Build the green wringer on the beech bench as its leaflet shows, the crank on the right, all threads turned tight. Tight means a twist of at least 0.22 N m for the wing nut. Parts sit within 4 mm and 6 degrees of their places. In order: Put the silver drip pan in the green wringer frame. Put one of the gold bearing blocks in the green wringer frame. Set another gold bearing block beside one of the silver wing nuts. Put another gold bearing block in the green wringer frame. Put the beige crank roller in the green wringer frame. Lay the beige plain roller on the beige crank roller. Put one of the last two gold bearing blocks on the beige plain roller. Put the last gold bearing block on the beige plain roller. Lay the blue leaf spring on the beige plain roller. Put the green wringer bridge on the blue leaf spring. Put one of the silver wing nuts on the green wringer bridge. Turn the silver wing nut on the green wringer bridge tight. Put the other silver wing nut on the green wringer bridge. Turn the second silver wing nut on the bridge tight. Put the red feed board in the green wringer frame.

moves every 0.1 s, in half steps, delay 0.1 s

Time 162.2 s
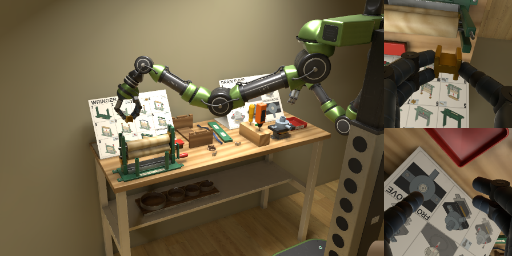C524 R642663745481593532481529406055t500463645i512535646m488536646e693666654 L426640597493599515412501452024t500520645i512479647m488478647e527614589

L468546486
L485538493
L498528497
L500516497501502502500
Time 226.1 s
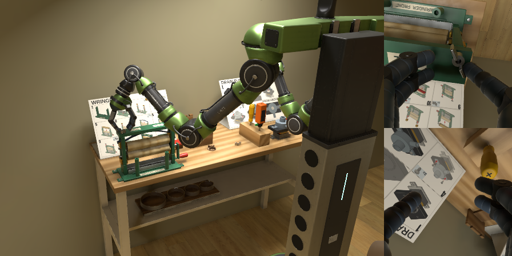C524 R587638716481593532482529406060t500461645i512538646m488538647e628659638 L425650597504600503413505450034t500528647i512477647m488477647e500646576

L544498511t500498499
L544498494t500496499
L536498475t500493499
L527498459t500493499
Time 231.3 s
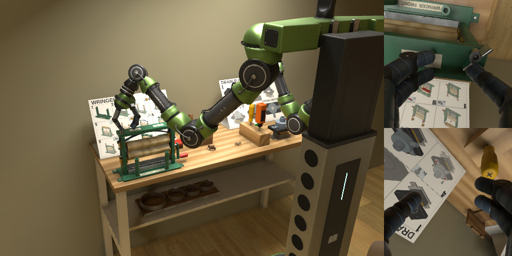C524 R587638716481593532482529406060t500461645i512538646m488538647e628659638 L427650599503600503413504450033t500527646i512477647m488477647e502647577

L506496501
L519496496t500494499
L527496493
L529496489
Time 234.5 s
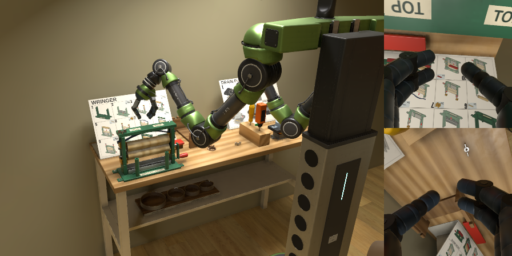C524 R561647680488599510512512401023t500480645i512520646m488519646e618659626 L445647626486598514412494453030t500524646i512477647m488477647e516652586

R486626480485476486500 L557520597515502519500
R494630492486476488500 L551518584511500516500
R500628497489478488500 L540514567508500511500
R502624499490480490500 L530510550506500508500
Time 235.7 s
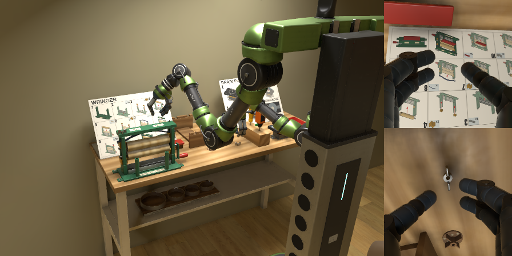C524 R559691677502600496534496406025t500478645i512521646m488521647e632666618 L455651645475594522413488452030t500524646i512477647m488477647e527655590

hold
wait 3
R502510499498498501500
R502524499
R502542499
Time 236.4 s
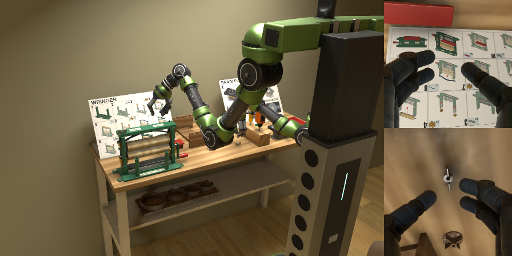C524 R559692677501600496535496406025t500478645i512521646m488521647e633666618 L455651645475594522413488452030t500524646i512477647m488477647e527655590

R502552499
R503554498
R503548498
R503538498
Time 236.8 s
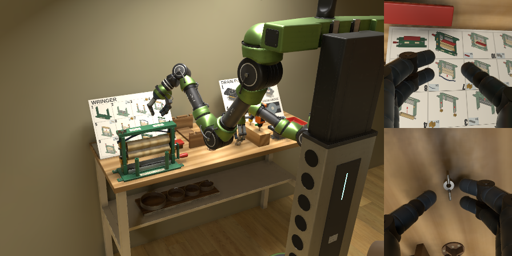C524 R559700677502600495535495407025t500478645i512521646m488521647e635666617 L455651645475594522413488452030t500524646i512477647m488477647e527655590

R503528498
hold
hold
hold
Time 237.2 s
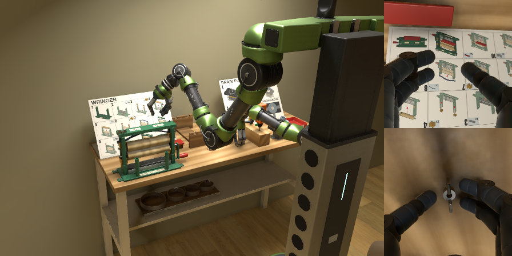C524 R559705677501600496535496406025t500478645i512521646m488521647e635667616 L455651645475594522413488452030t500524646i512477647m488477647e527655590

Rt500503500i500497500m500496500
Rt500504500i500496500m500495500
Ri500496500m500495500
Rt500504500i500496500m500495500
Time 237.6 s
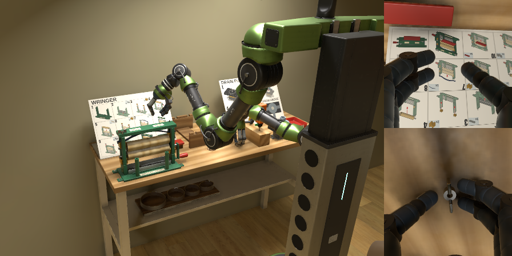C524 R559705677501600496535496406019t500481645i512518646m488517647e636667616 L455651645475594522413488452030t500524646i512477647m488477647e527655590

Rt500504500i500496500m500495500
Ri500496500m500495500
Rt500504500i500496500m500495500
Rt500504500i500496500m500495500
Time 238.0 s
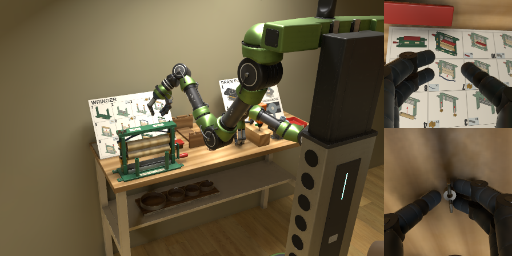C524 R559705677501600496535496406011t500484645i512513646m488511647e636667616 L455651645475594522413488452030t500524646i512477647m488477647e527655590

Ri500496500m500495500
Rt500504501i500496501m500495500
Rt500499500i500495500m500500499
Rt500503499i500498499m500497498
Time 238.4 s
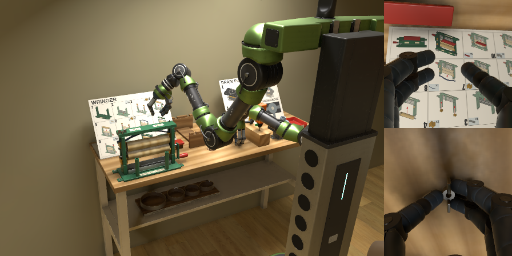C524 R559704677501600496535496406006t500486646i512510647m488508647e635667616 L455651645475594522413488452030t500524646i512477647m488477647e527655590

Rt500506497i500496497m500494497
Rt500510496i500495497m500492497
Ri500494497
hold
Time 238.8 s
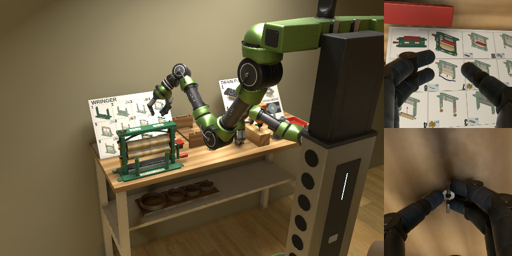C524 R559705677501600496535496406004t500487645i512510646m488507646e636667616 L455651645475594522413488452030t500524646i512477647m488477647e527655590

Rt500508497m500494498
R502494496
R503484498500502500500
R502464499t500507498m500495498
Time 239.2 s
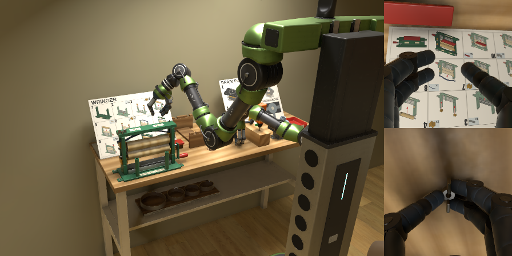C524 R559704676501600496535496406004t500487645i512510646m488507646e636667616 L455651645475594522413488452030t500524646i512477647m488477647e527655590

R500442500t500505498i500496498m500496498
R502414499
R502392499
R502374499i500495498
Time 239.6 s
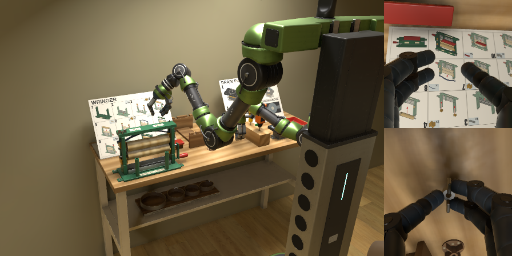C524 R559692677501600496534496406005t500487645i512511646m488507646e633666618 L455651645475594522413488452030t500524646i512477647m488477647e527655590

R502368499t500506498i500494498m500495498
R502376499t500507498
R503390498t500508497i500493497m500494497
R504412499
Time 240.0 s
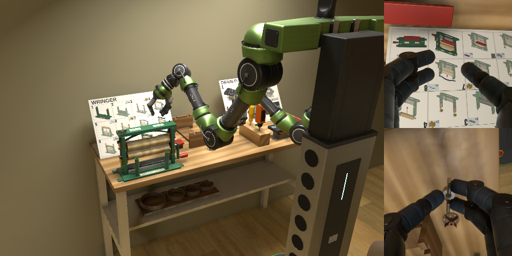C524 R559671677501600496534496406004t500487645i512510646m488507646e625663623 L455651645475594522413488452030t500524646i512477647m488477647e527655590

R503434500t500506497m500495498
R503460500t500505498i500495498m500496499
R502480499
hold
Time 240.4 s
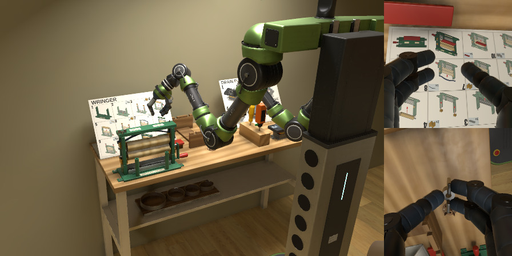C524 R559663677501600496534496406005t500487645i512510646m488508647e621661626 L455651645475594522413488452030t500524646i512477647m488477647e527655590

hold
hold
hold
B500505500
B500515500
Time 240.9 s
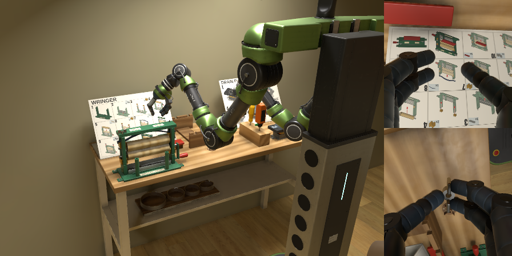C524 R559663677501600496534496406005t500487645i512510646m488508647e620660625 L455651645475594522413488452030t500524646i512477647m488477647e526655589

L499500498 B500526500
B500536500
L491502494502500499500 B500545500
B500552499
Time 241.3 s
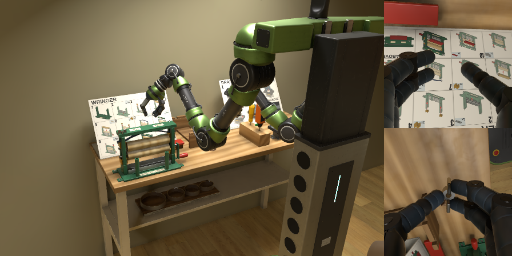C524 R546663670501600496534496406005t500487645i512510646m488508647e608660618 L442651639475594522413488452030t500524646i512477647m488477647e513655582

B500557499
B500560499
B500561500
B500561500
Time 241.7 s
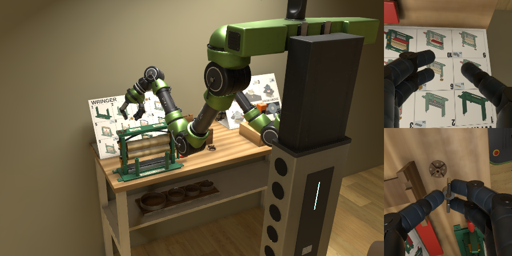C524 R524663658501600496534496406005t500487645i512510646m488508647e585660606 L420651627475594523413488453030t500524646i512477647m488477647e491655570

B500559500
B500555499
L504498499 B500549500
B500541500
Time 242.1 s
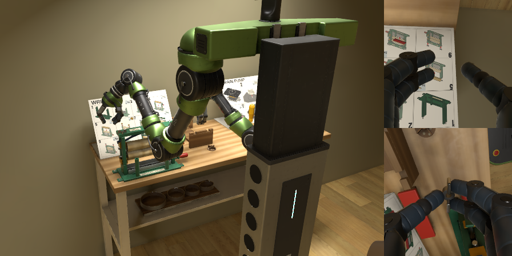C524 R503663646501600496534496406005t500487645i512510646m488508647e565660595 L398651615475594523413488453030t500524646i512477647m488477647e470655559

B500532500
B500522499
B500511500
hold
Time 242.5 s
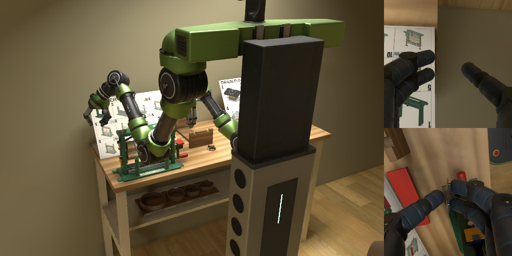C524 R494663641501600496534496406005t500487645i512510646m488508647e556661590 L390651611475594523413488453030t500524646i512477647m488477647e461655555

hold
hold
hold
hold
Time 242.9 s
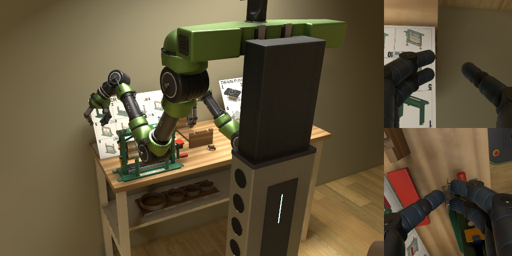C524 R495663642501600496534496406005t500487645i512510646m488508647e556660590 L391651611475594523413488453030t500524646i512477647m488477647e461655554

hold
hold
hold
R502496499
